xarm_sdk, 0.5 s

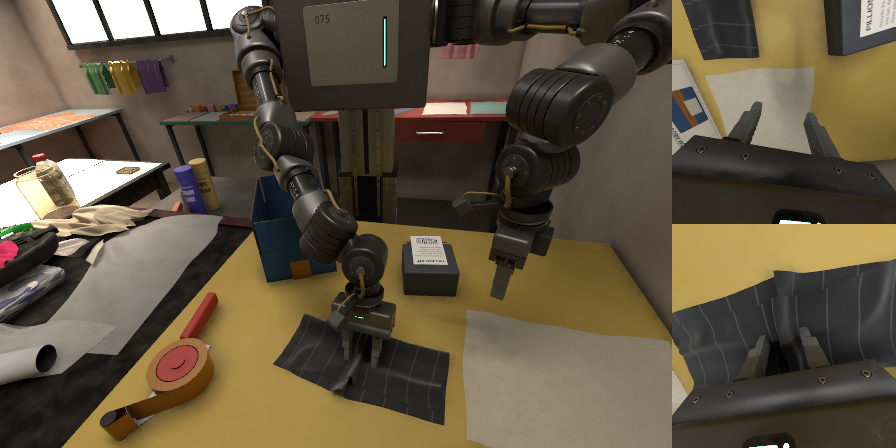R 594 69 816, 24 -4 -97, -17 -99 0, 43. L 515 309 971, -1 0 -100, -91 41 1, 60. Base. Camera 957 141 1366, -81 -22 -54, -20 98 -8
right.set_servo_cartesian([594.1, 68.9, 815.8, -180.0, -14.4, -9.7])
right.set_gripper_position(334)
left.set_servo_cartesian([514.8, 308.9, 971.5, 179.5, -0.2, -114.3])
left.set_gripper_position(463)
base.move(0.0, 0.0, 0.0)

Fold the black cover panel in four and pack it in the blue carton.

right.set_servo_cartesian([594.0, 67.9, 811.7, -179.7, -14.1, -10.2])
right.set_gripper_position(276)
left.set_servo_cartesian([515.3, 309.0, 971.2, 179.5, -0.3, -114.3])
